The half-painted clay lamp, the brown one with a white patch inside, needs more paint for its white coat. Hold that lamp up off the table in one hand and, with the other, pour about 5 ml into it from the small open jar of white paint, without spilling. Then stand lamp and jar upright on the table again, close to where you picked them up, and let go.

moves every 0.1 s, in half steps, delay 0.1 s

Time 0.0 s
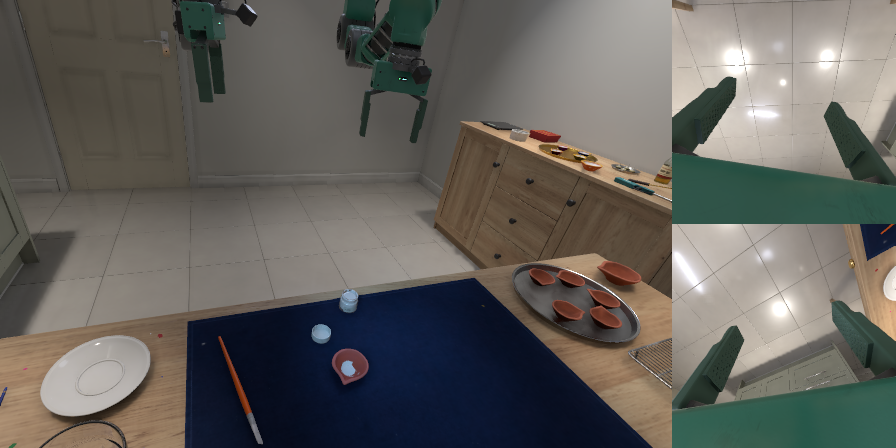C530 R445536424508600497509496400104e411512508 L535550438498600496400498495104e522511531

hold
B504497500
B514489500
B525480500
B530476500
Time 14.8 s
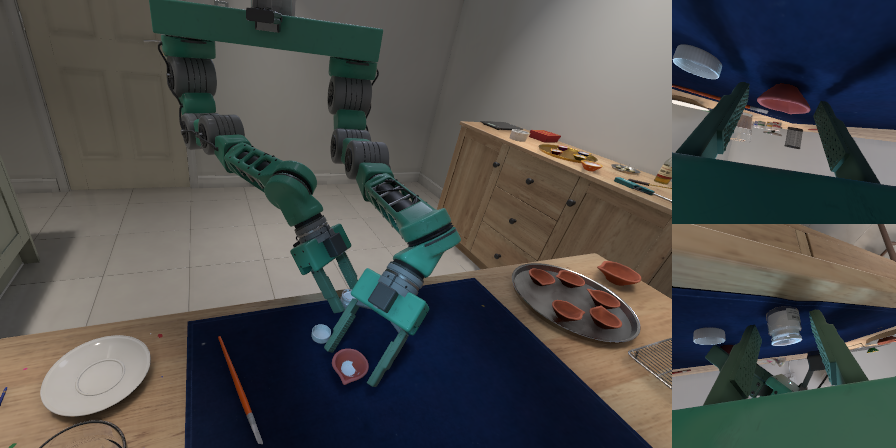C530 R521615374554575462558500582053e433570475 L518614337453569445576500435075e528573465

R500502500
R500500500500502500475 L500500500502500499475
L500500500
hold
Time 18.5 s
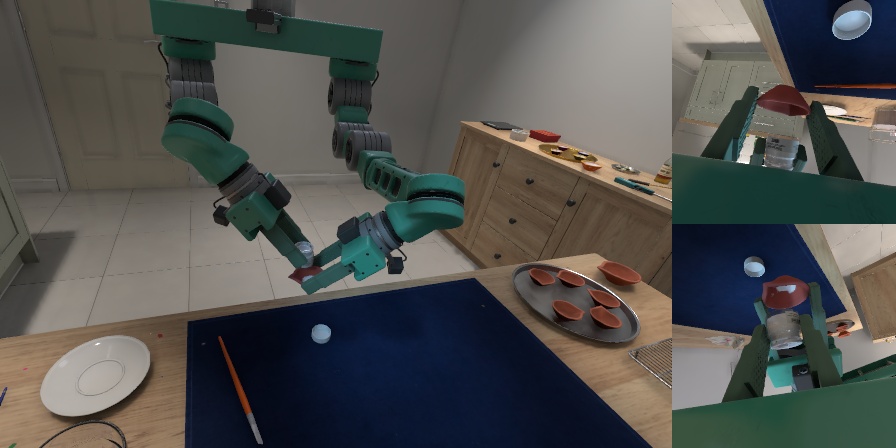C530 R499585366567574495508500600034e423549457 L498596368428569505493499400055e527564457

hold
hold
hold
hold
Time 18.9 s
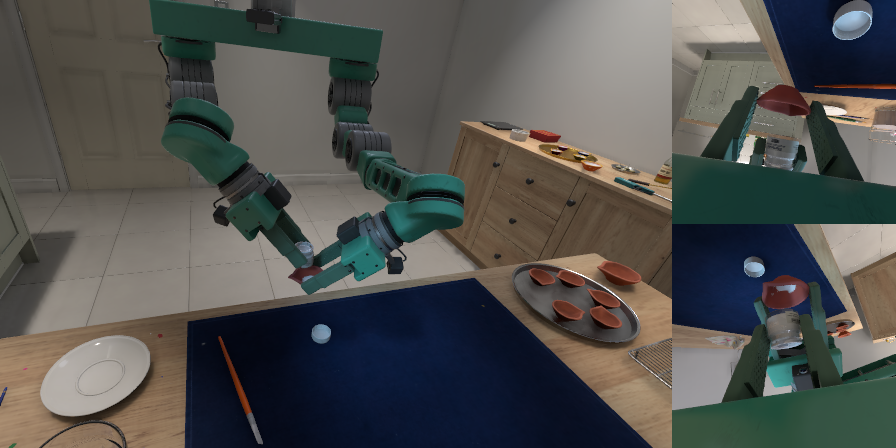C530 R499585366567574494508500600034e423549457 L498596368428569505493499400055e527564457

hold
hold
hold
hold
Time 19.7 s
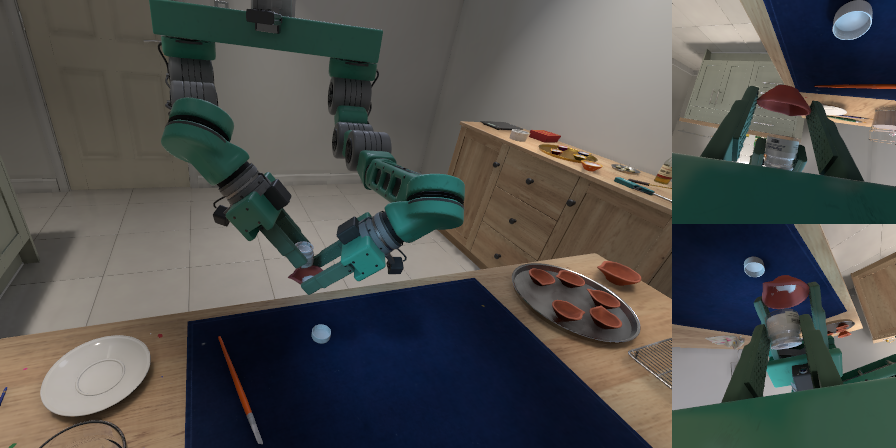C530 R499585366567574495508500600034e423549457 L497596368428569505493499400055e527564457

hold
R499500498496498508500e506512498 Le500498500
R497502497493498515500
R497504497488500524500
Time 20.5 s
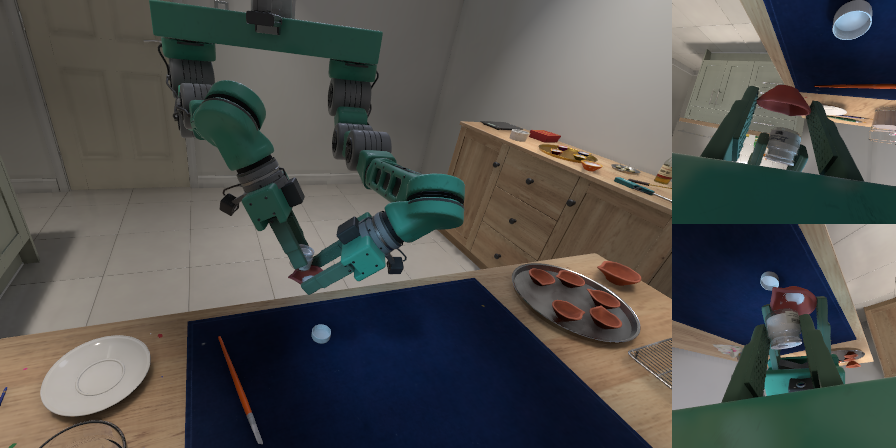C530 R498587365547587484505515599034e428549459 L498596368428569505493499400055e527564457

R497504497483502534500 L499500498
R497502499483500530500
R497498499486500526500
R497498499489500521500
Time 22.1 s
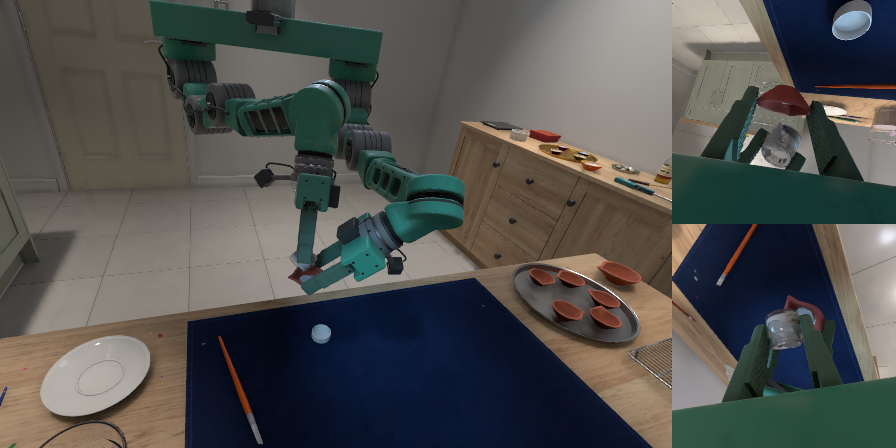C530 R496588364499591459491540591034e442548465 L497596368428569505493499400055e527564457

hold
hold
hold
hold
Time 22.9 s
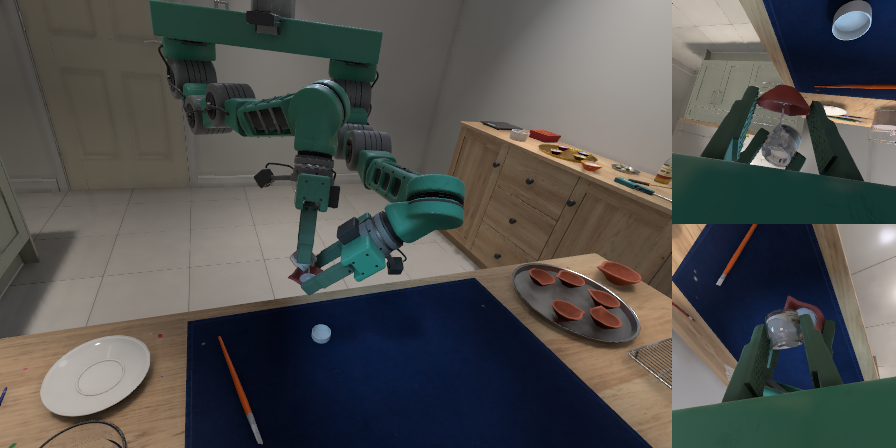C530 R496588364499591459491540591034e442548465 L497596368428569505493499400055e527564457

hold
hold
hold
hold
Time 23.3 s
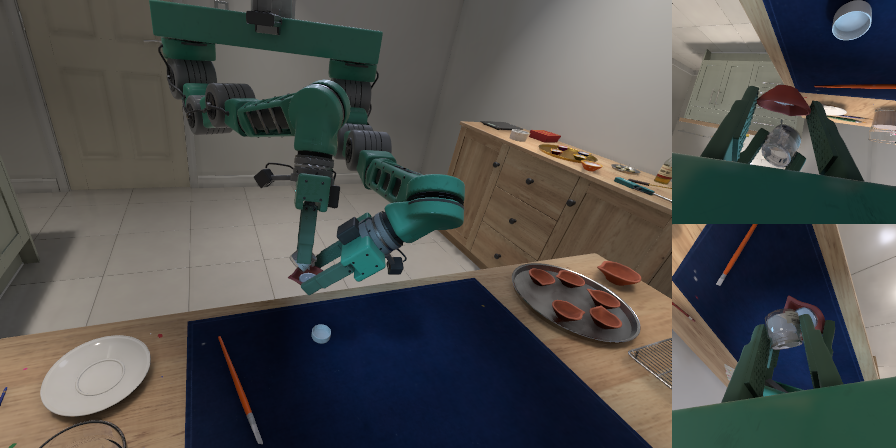C530 R496588364499591459491540591034e442548465 L497596368428569505493499400055e527564457

hold
hold
hold
R500500500502500495500
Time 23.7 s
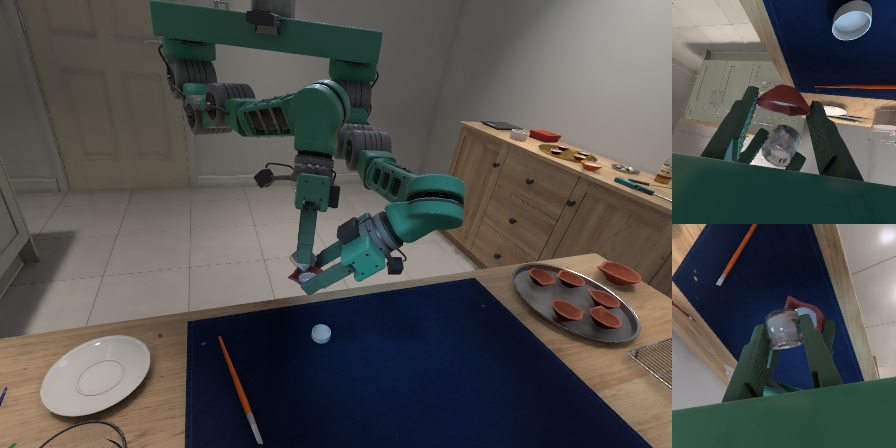C530 R496588364499591459491540591034e442548465 L497596368428569505493499400055e527564457

R500500500505500490500
R500500500510500481500
R502500499514500474500
R502502499516500468500
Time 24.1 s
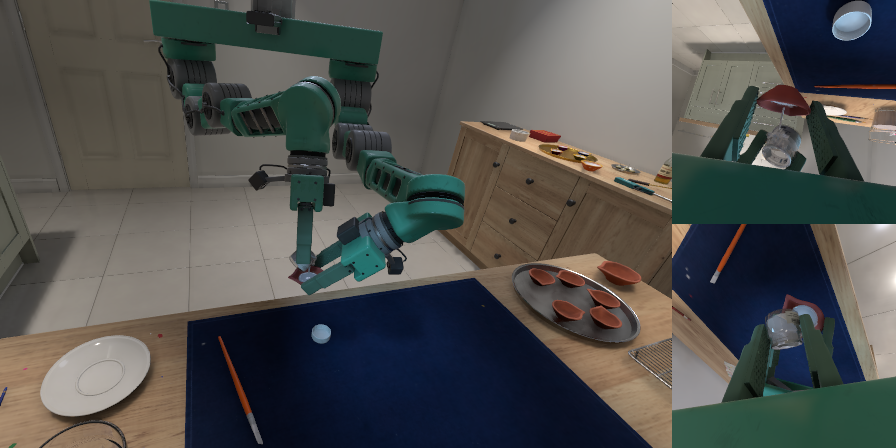C530 R497587364508593464495537593034e440548464 L498596368428569505493499400055e527564457

R501504502518500468500
R503502501517500466500
R505500502517500466500
R503500503517500466500
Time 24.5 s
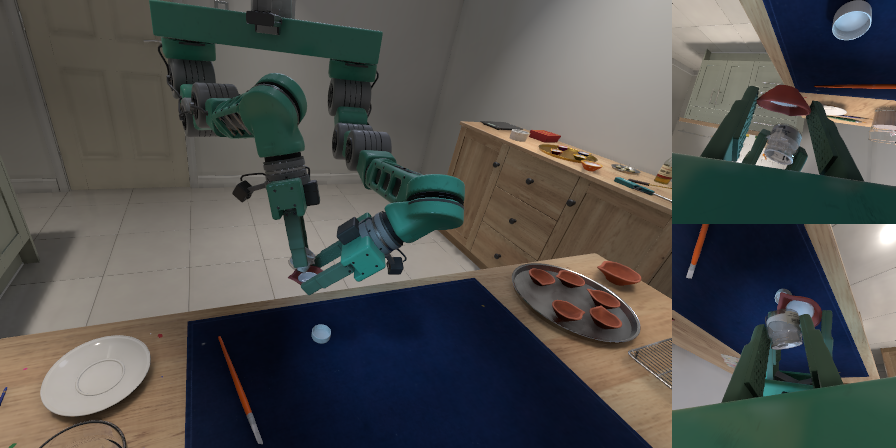C530 R497588364529592475502526597034e434549461 L497596368428569505493499400055e527564457

R503496501517500466500
R503496501517498466500
R505496502518498468500
R503496501518500468500
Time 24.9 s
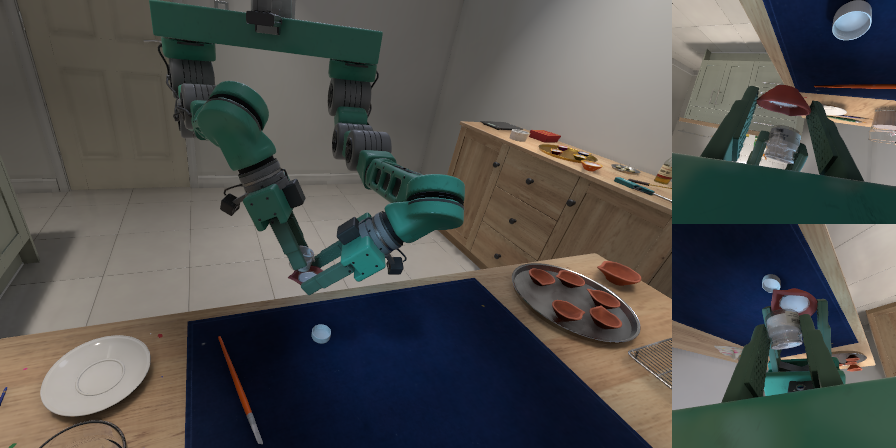C530 R498587365550585486506513599034e428550459 L497596368428569505493499400055e527564457

R503496501516500468500
R503500501512500476500
R503500501507500485500
R503498501504500492500
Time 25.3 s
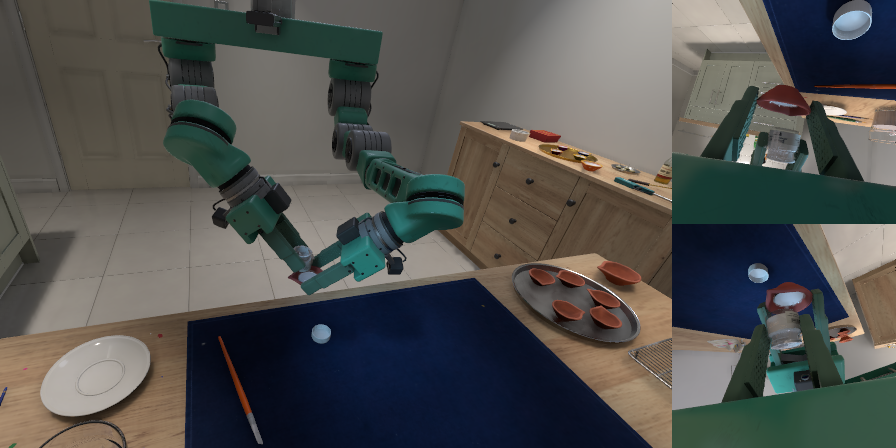C530 R498587365565575494508501600034e424551457 L497596368428569505493499400055e527564457

hold
hold
R500500500500500500500
hold
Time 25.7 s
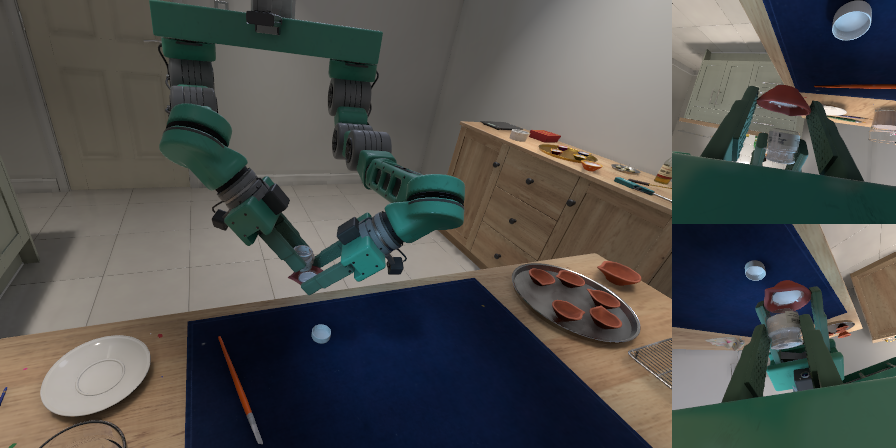C530 R499587365567574495508500600034e423551456 L498596368428569505493499400055e527564457

hold
hold
hold
hold
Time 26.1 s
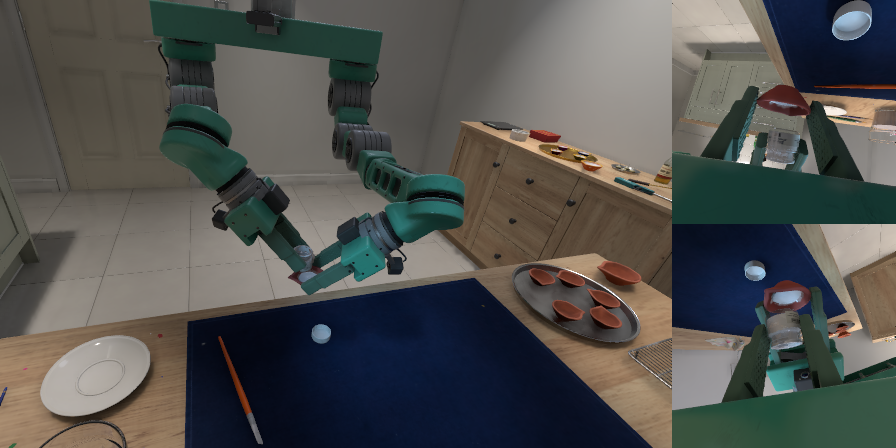C530 R499587365567574495508500600034e423551456 L497596368428569505493499400055e527564457

hold
hold
hold
hold
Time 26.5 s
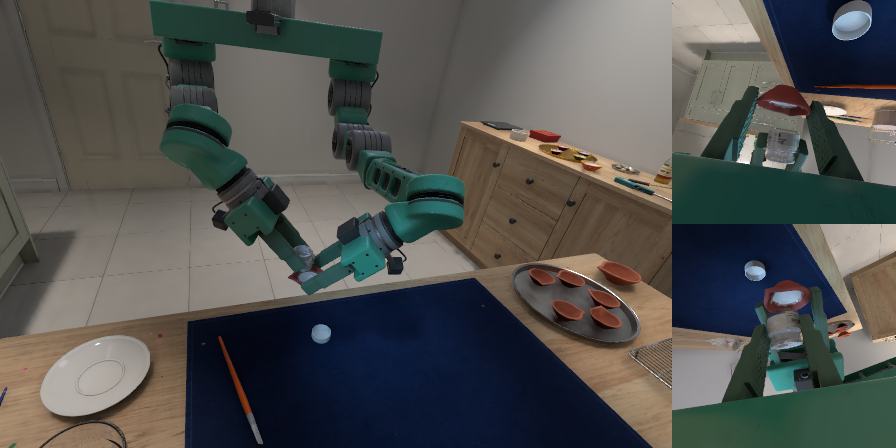C530 R499587365567574495508500600034e423551456 L497596368428569505493499400055e527564457

hold
hold
hold
hold
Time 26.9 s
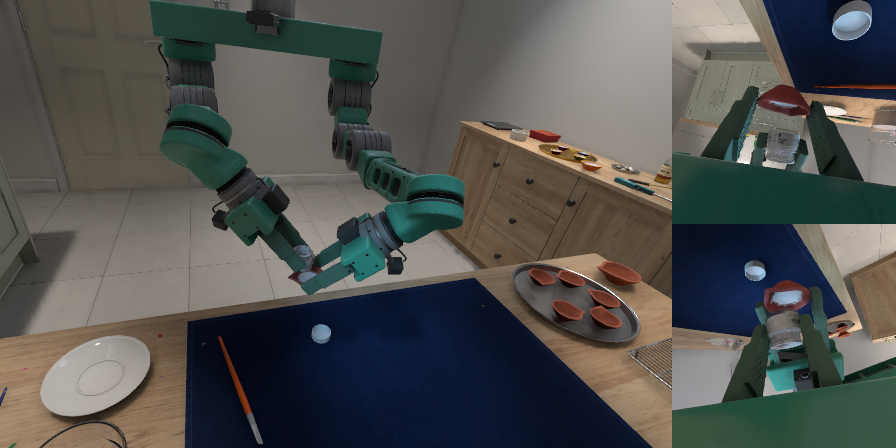C530 R499587365567574495508500600034e423551456 L497596368428569505493499400055e527564457

hold
hold
hold
hold
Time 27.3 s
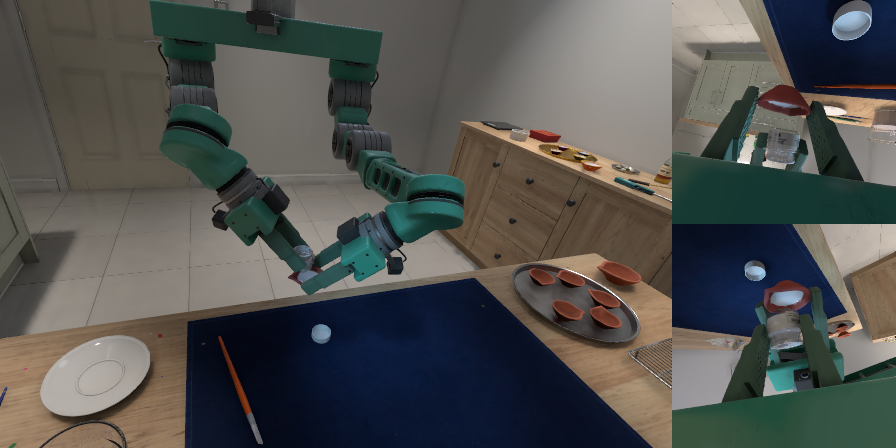C530 R499587365567574495508500600034e423551456 L497596368428569505493499400055e527564457

hold
hold
hold
hold
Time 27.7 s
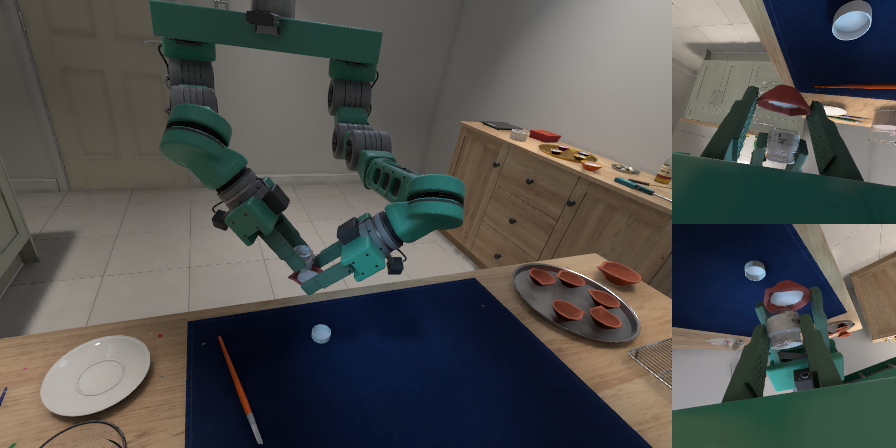C530 R499587365567574495508500600034e423551456 L497596368428569505493499400055e527564457

hold
hold
hold
hold
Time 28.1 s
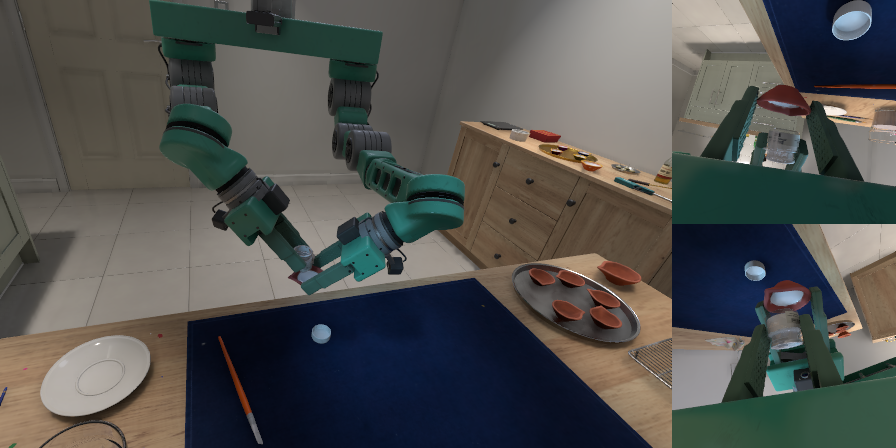C530 R499587365567574495508500600034e423551456 L497596368428569505493499400055e527564457

hold
hold
hold
hold
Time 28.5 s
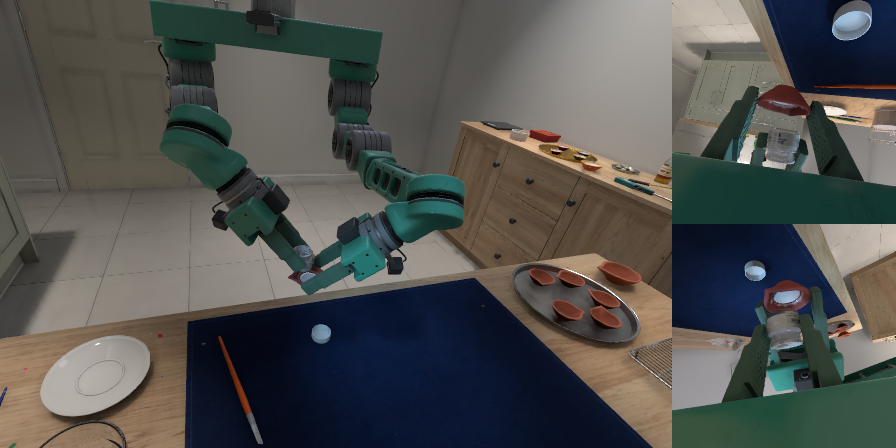C530 R499587365567574495508500600034e423551456 L497596368428569505493499400055e527564457

hold
hold
hold
hold
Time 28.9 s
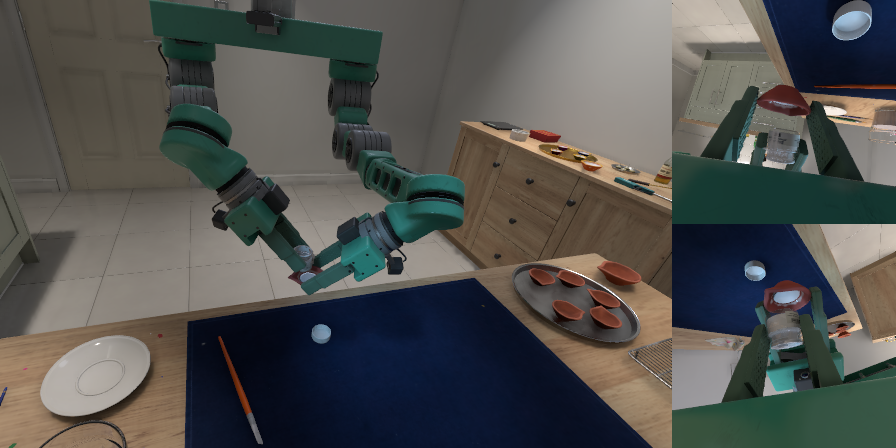C530 R499587365567574495508500600034e423551456 L497596368428569505493499400055e527564457

hold
hold
hold
hold
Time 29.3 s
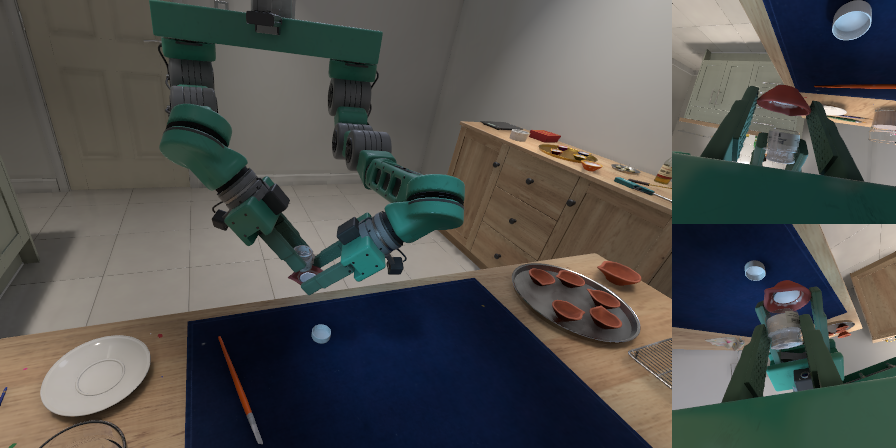C530 R499587365567574495508500600034e423551456 L497596368428569505493499400055e527564457

hold
hold
hold
hold
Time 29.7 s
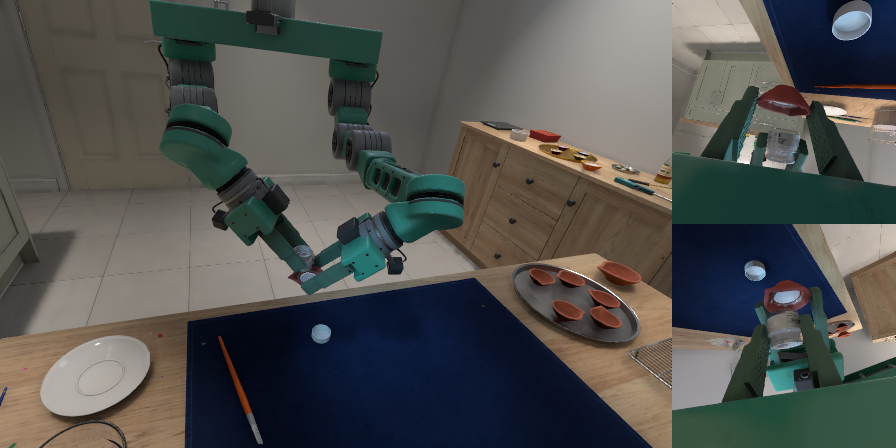C530 R499587365567574495508500600034e423551456 L497596368428569505493499400055e527564457

hold
hold
hold
hold
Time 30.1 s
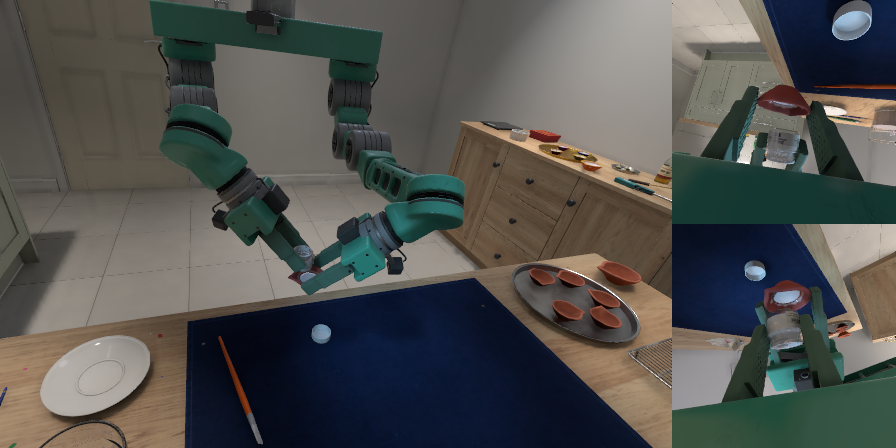C530 R499587365567574495508500600034e423551456 L497596368428569505493499400055e527564457

hold
hold
hold
hold
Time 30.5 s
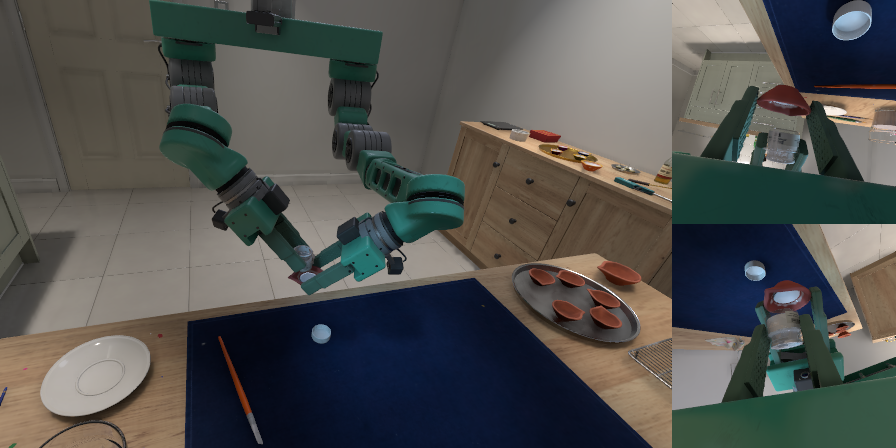C530 R499587365567574495508500600034e423551456 L497596368428569505493499400055e527564457

hold
hold
hold
hold
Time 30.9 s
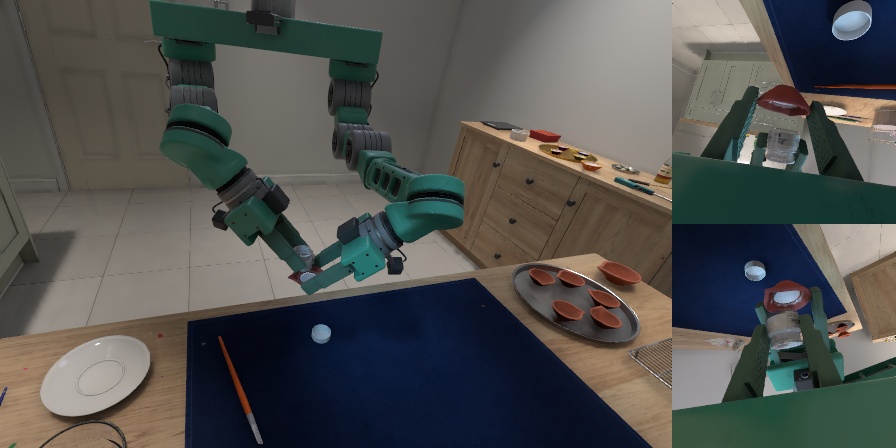C530 R499587365567574495508500600034e423551456 L497596368428569505493499400055e527564457

hold
hold
hold
hold
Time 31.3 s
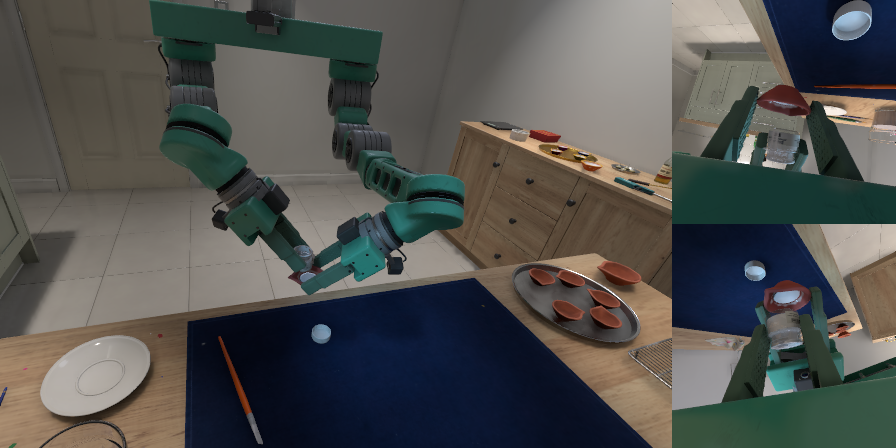C530 R499587365567574495508500600034e423551456 L497596368428569505493499400055e527564457

hold
hold
hold
hold
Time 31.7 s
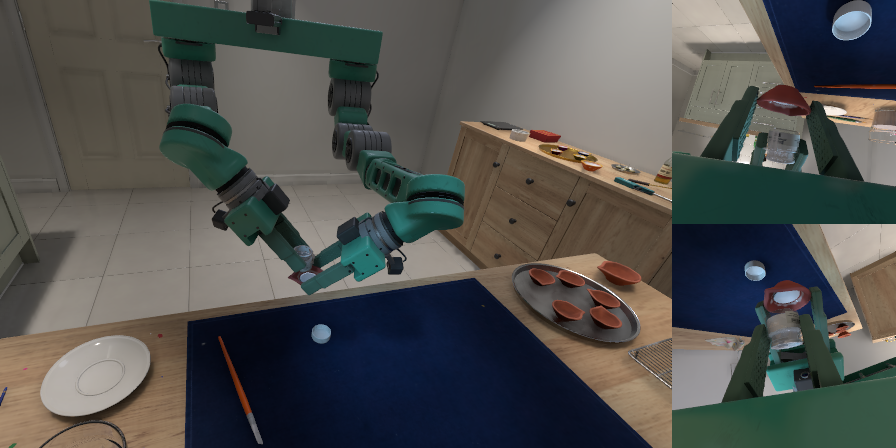C530 R499587365567574495508500600034e423551456 L497596368428569505493499400055e527564457

hold
hold
hold
hold
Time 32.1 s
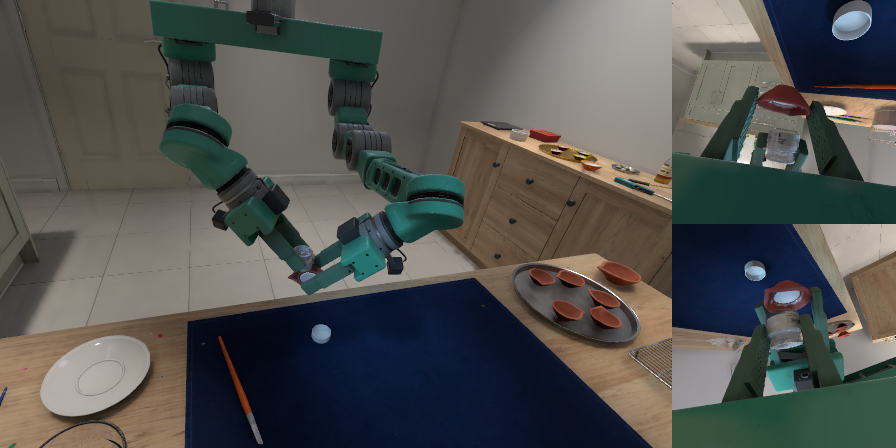C530 R499587365567574495508500600034e423551456 L497596368428569505493499400055e527564457

hold
hold
hold
hold
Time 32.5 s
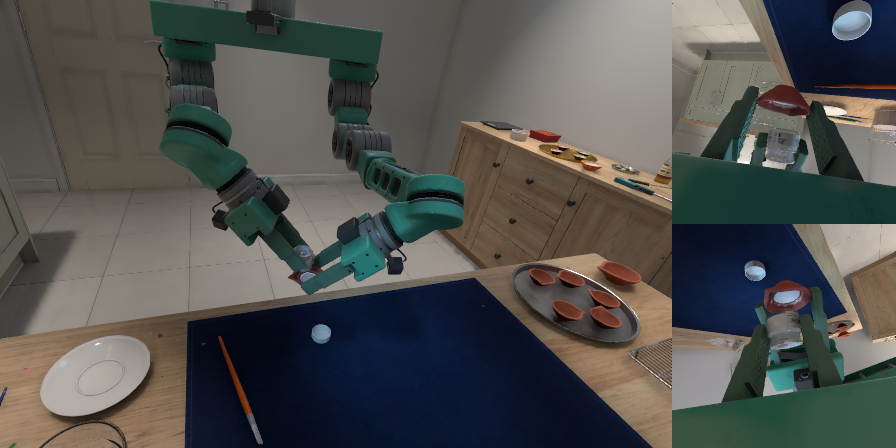C530 R499587365567574495508500600034e423551456 L497596368428569505493499400055e527564457

hold
hold
hold
hold
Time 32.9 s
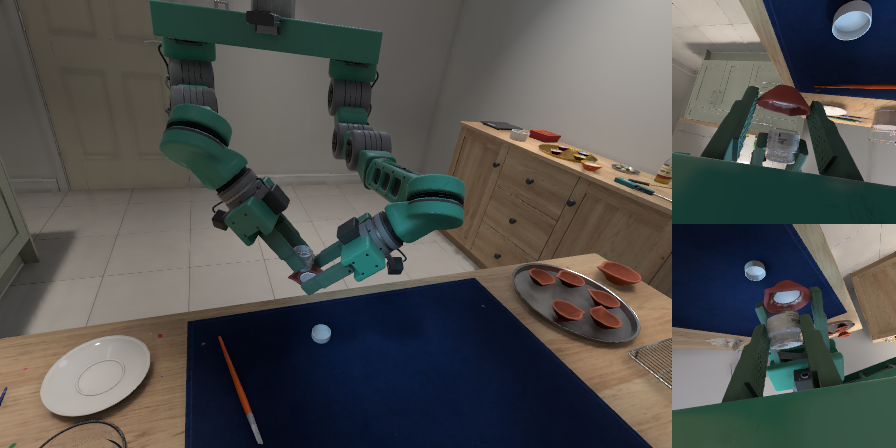C530 R499587365567574495508500600034e423551456 L497596368428569505493499400055e527564457

hold
hold
R496498500 L509500497
R493498503500502500500 L522500492500498500500
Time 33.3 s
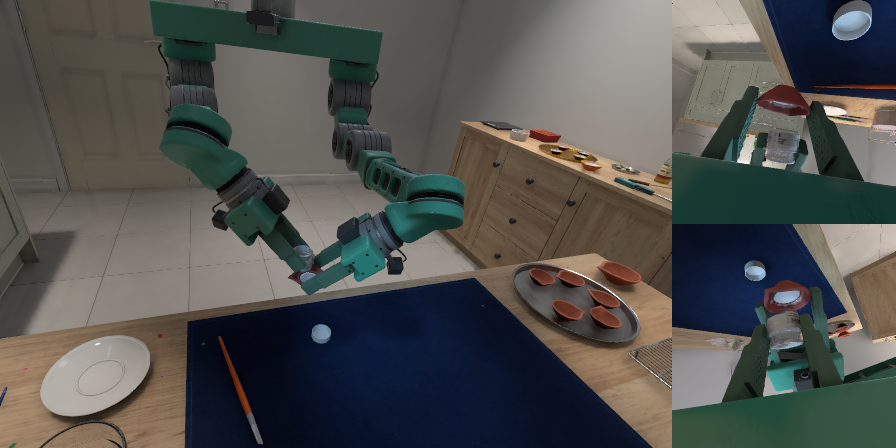C530 R499587365567574495508500600034e423551456 L498596368428569505493499400055e527564457

R498498505500506500500 L537500478500490500500
R511498511500510500500 L547502465502480499500
R525500514500516500500 L547502455500472500500
R535502515500520500500 L541502450500466500500
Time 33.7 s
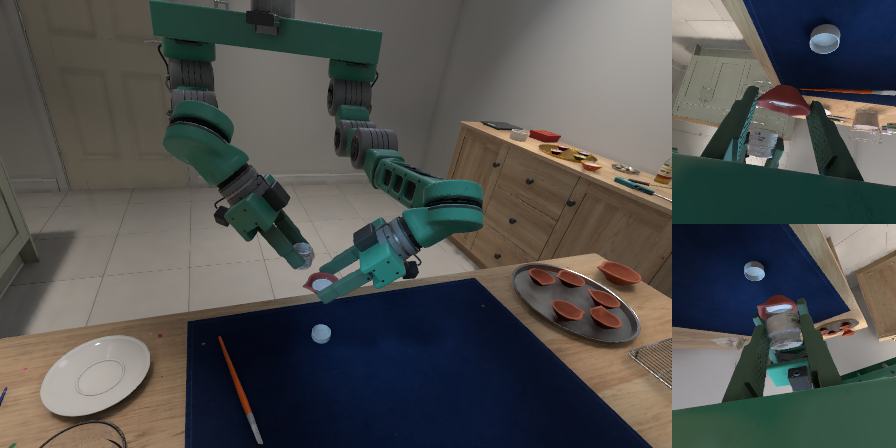C530 R499586367567574491513500599034e423553459 L505597362428569499501500400055e530562455

R542508516502522499500 L534504447500462500500
R546508515500522500500 L527506445500460500500
R548514514500522500500 L523508447499460498500
R549516512500522500500 L523512449499460498500
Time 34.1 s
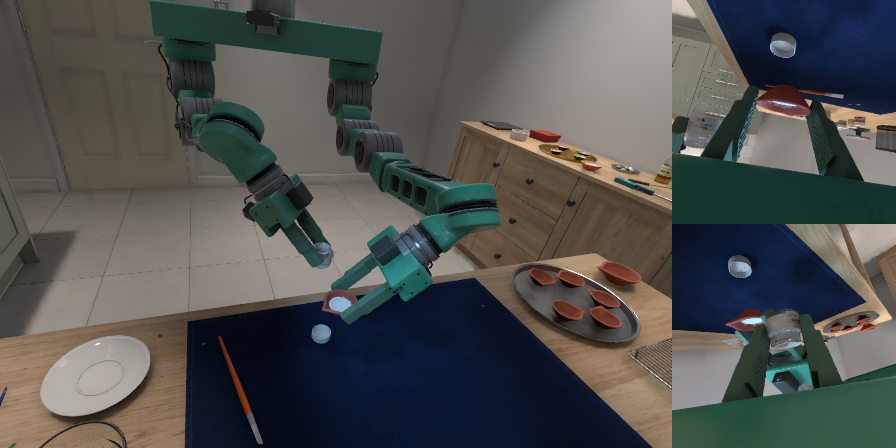C530 R508588370564574481528500596034e426558465 L512597352430569481527501404055e533563455

R545522511500522500500 L519512453500460500500
R540526511500522500500 L516516456500460500500
R536534510501522502500 L512520464500460500500
R531538508500524500500 L510524469499460498500
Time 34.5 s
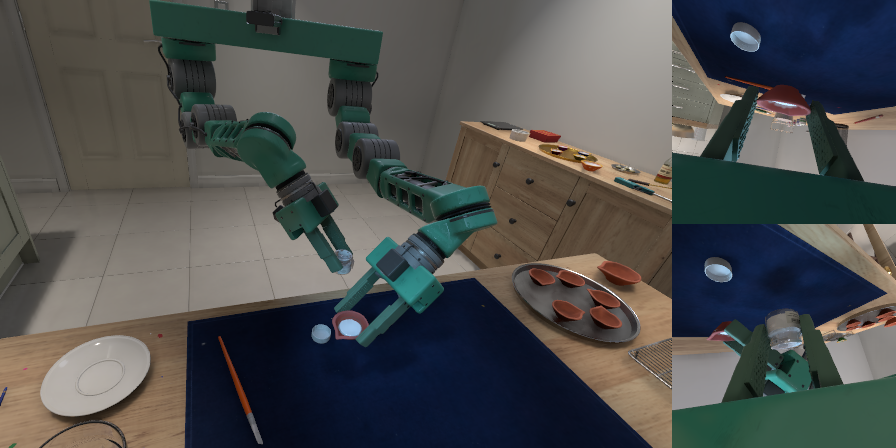C530 R517593372561575472543499590034e430562469 L516600343439570463552501415055e533568457

R523546504498522501500 L506532476499462498500
R517560504500522500500 L504536482500464500500
R511568502500516500500 L502544489500472500500
R507568502500510500500 L502542493498482501500e491524516
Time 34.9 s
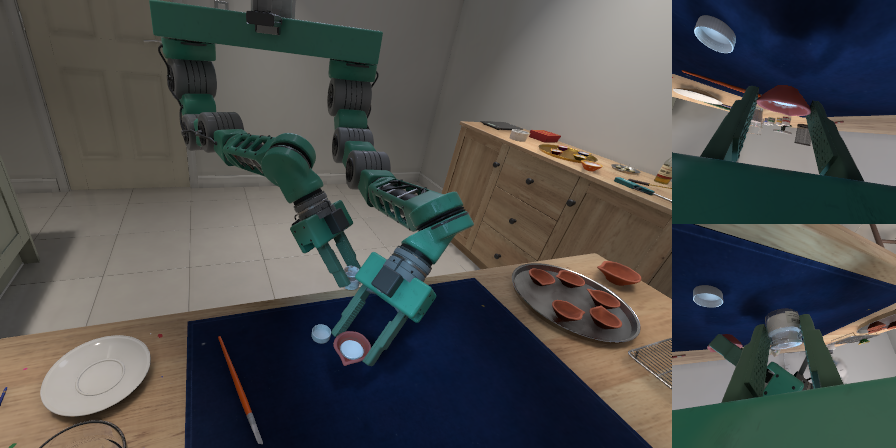C530 R521603373555575463556499583034e433568473 L517607338450570449572501431055e530578461

R504556499e500508504 L502536495e495512510
R502540499 L501524497e500508504
R500528500 L500518500
R500520500 L500512500
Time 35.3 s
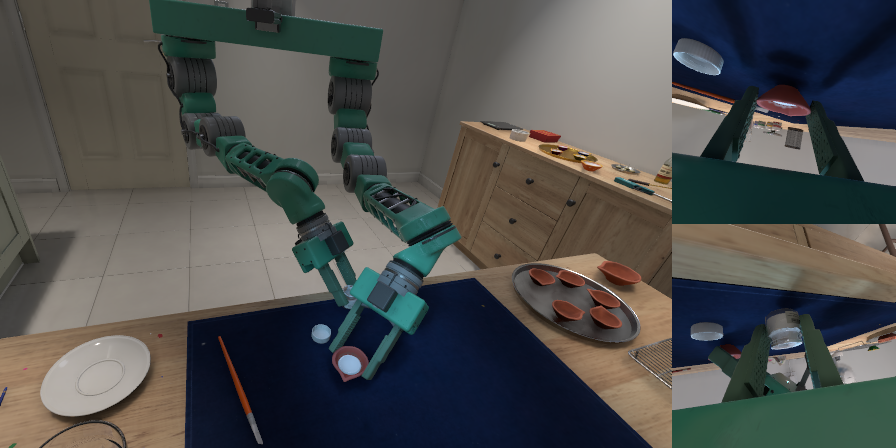C530 R522614373554575462558499581034e433571475 L517614337453570446576501435055e528582463

hold
R500504500
hold
hold
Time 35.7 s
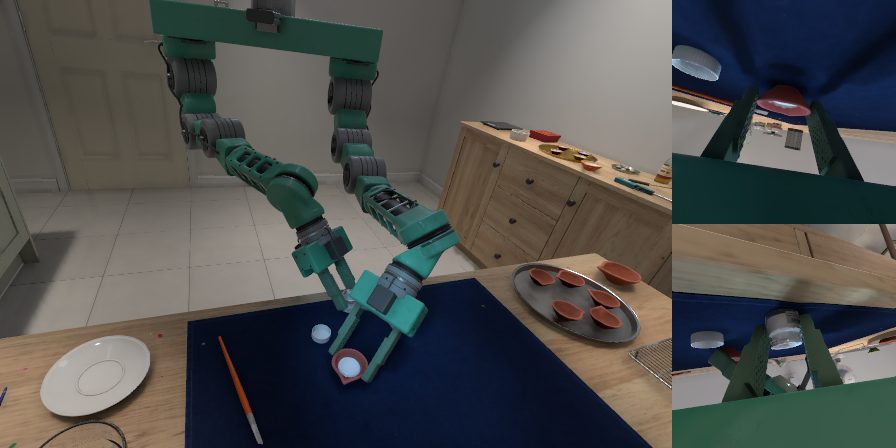C530 R522616373554575462558499581034e433572475 L517615337453570446576501435055e528582464

R500502500500500500519 L500502500502500499520
hold
R500500500
hold
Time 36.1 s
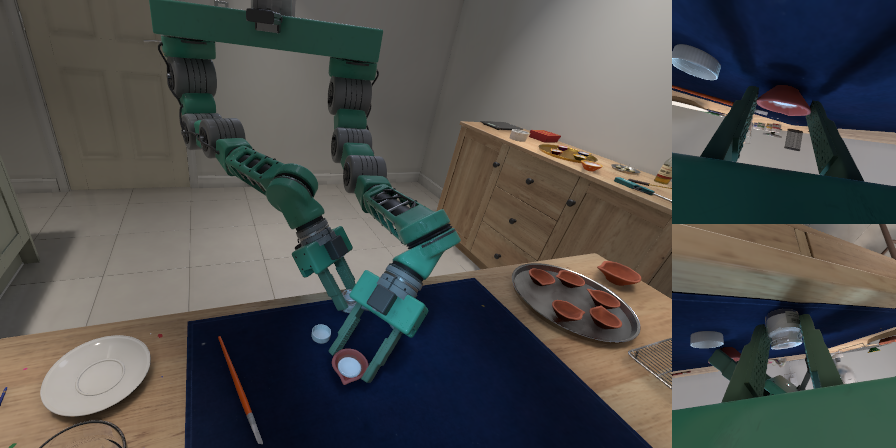C530 R522616373554575461558499581034e433572475 L517615337453570446576501435055e528582463

hold
hold
hold
L500498500
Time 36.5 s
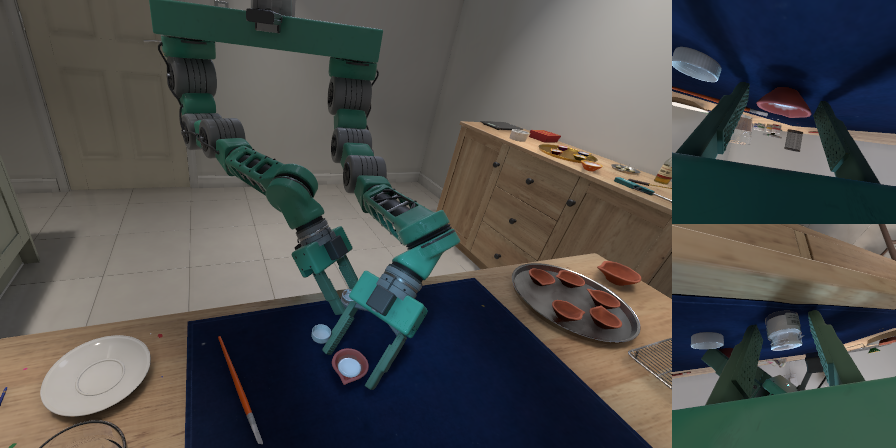C530 R522616373554575462558499581053e433572475 L517615337453570446576501435075e528582463

R500498500 L501498502
R495492504 L504492505
R488482509e491512510 L511484511
R478466517e485518516 L518466521
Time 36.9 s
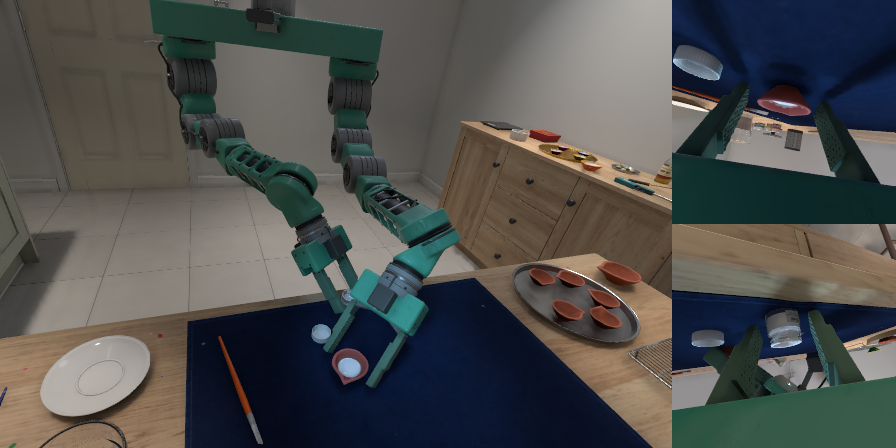C530 R521615374554575461558499581053e433572475 L518614338453570446576501435075e529582464

R470448522e482516520 L526452531
R465428526 L530430536
R463418527 L533422537
R466418523 L529422532
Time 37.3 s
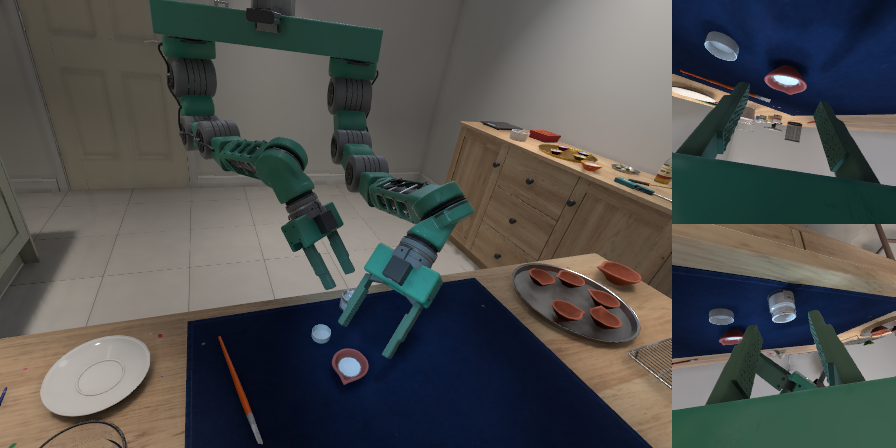C530 R515603379554574461559499581053e429575479 L523603344453570446576501435075e530583467

R473428519 L524430525
R483450513 L515452518
R490468508 L510468509
L504486505
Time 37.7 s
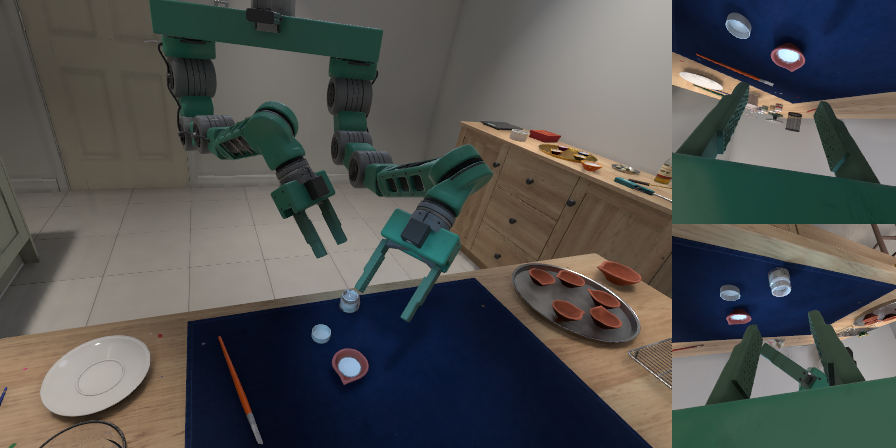C530 R510590382554575461558500581053e426572482 L528590349453570446576501435075e533580468

R498494501
hold
hold
hold
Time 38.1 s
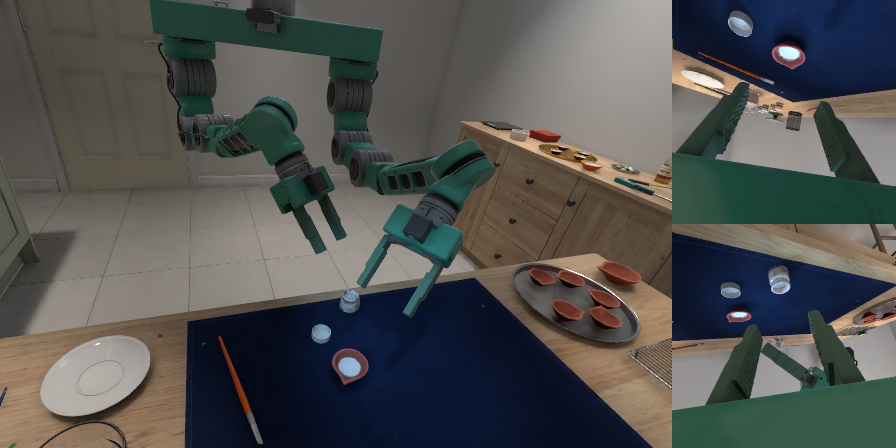C530 R510589382554575461558499581053e426571482 L528589349453570446576501435075e533579468

hold
hold
hold
hold
